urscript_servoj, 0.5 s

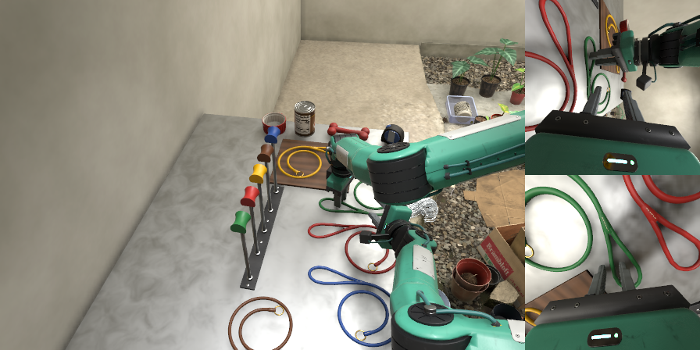R joints 86 -20 121 98 100 59 -52, 514 -441 14, 0 1 -100, 52 86 1, 25. L joints 80 -9 -124 92 -27 -32 9, 433 -325 108, 24 -91 -34, -25 -40 88, 41. Torso joints 750. Camera 633 416 942, 9 -72 -69, -100 -6 -7
servoj([1.4923, -0.3426, 2.1089, 1.7164, 1.7491, 1.0347, -0.9029]) # right
rq_move(197) # right
servoj([1.3934, -0.1630, -2.1693, 1.5993, -0.4689, -0.5546, 0.1491]) # left
rq_move(160) # left
set_torso([0.750])

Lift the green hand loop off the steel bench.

servoj([1.4925, -0.3416, 2.1077, 1.7145, 1.7456, 1.0369, -0.9005]) # right
rq_move(255) # right
